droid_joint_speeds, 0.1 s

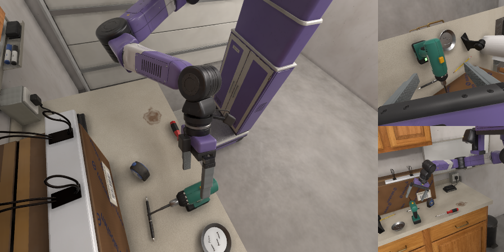R joints -26 77 -79 93 -126 79 -59, 563 647 197, 18 50 -84, 2 86 52, 110. Torso joints 496. Camera 682 755 667, -31 -48 -82, -90 43 9

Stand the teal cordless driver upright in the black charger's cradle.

[-0.09, -0.14, -0.17, -0.32, -0.17, -0.32, -0.14, 0.00, 0.001]
